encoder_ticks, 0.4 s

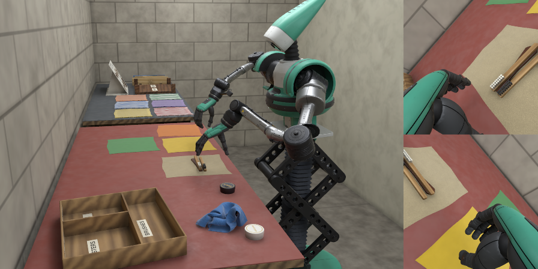R joints 65 99 -78 141 57 -43 36, 363 -266 125, 0 -1 -100, 94 34 0, 28, tips 15 25 124, 21 68 125, 4 68 125, -13 69 121, -28 71 109. L joints 39 51 -54 136 28 -82 54, 396 97 104, 1 0 -100, -97 25 0, 96, tips 15 12 123, 21 -104 125, 4 -106 125, -12 -107 122, -28 -104 102. Torso joints 277. Base. Camera 705 1657 641, -16 -95 -28, -99 17 0
2784,3177,1159,3657,2694,1563,2455,28,15,25,124,21,68,125,4,68,125,-13,69,121,-28,71,109,2486,2624,1431,3591,2362,1119,2659,96,15,12,123,21,-104,125,4,-106,125,-12,-107,122,-28,-104,102,277,0,0,2048

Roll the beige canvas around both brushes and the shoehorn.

2784,3171,1160,3654,2693,1558,2457,27,15,25,124,21,68,125,4,68,125,-13,69,121,-28,71,109,2486,2626,1433,3588,2365,1123,2658,96,15,12,123,21,-106,125,4,-106,125,-12,-107,122,-28,-104,102,277,-35,-21,2047
